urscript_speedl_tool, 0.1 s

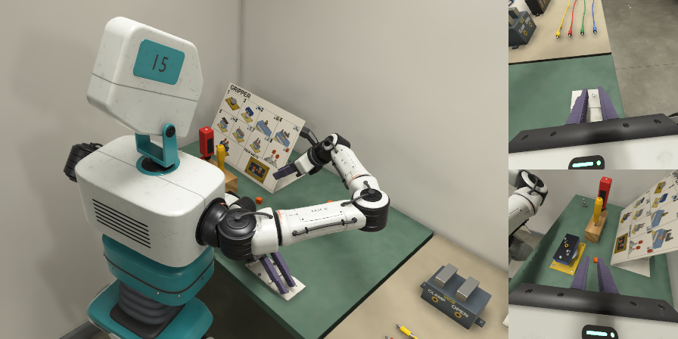R 121 878 1198, -57 71 42, 59 0 81, 21. L 138 1034 857, 52 69 -49, -68 0 -73, 25. Base. Camera 1068, 2 59 81, 100 -4 0

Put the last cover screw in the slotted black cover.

speedl(in_tool([0.000, 0.000, 0.000, 0.00, 0.00, 0.00]), a=5) # right
rq_move(214) # right
speedl(in_tool([0.000, 0.002, 0.009, 0.00, 0.00, 0.00]), a=5) # left
rq_move(205) # left
set_base([0.000, 0.000, 0.00])
